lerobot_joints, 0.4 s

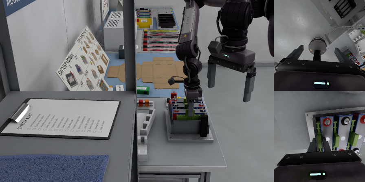R joints 72 90 -118 122 -48 -22 -27, 251 -371 123, 0 0 -100, -65 -76 0, 22. L joints 121 5 -112 78 -78 34 161, 512 -5 437, 0 0 -100, 0 -100 0, 110. Torso joints 918. Base. Camera 1227 492 829, -56 -71 -42, -78 63 -2
{"right_j1.pos": 72.4, "right_j2.pos": 90.4, "right_j3.pos": -118.4, "right_j4.pos": 121.6, "right_j5.pos": -48.5, "right_j6.pos": -22.2, "right_j7.pos": -27.0, "right_grip.pos": 20, "left_j1.pos": 121.1, "left_j2.pos": 4.8, "left_j3.pos": -111.9, "left_j4.pos": 78.5, "left_j5.pos": -78.0, "left_j6.pos": 34.0, "left_j7.pos": 161.2, "left_grip.pos": 100, "t1.pos": 918.4, "forward.pos": 0.0, "left.pos": 0.0, "turn_left.pos": 0.0}

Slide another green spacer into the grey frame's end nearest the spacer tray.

{"right_j1.pos": 74.8, "right_j2.pos": 93.7, "right_j3.pos": -114.7, "right_j4.pos": 124.9, "right_j5.pos": -55.1, "right_j6.pos": -20.8, "right_j7.pos": -24.0, "right_grip.pos": 20, "left_j1.pos": 121.1, "left_j2.pos": 5.0, "left_j3.pos": -111.9, "left_j4.pos": 78.7, "left_j5.pos": -78.1, "left_j6.pos": 33.9, "left_j7.pos": 161.2, "left_grip.pos": 100, "t1.pos": 918.3, "forward.pos": 0.0, "left.pos": 0.0, "turn_left.pos": 0.0}
